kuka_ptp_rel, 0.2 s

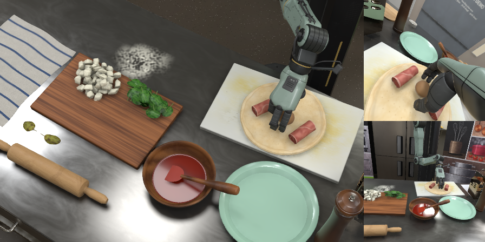R joints -81 -1 116 -22 -84 34, 213 453 55, 0 0 -100, 73 68 0, 65, tips 20 14 149, 31 98 150, 8 98 150, -14 48 77. Torso joints 768. Camera 693 1261 1491, -10 -51 -85, -98 22 -2

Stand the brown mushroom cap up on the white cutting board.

GRIP(66.8)
SET_ring({ring_x 0.0, ring_y -0.3, ring_z 1.1})
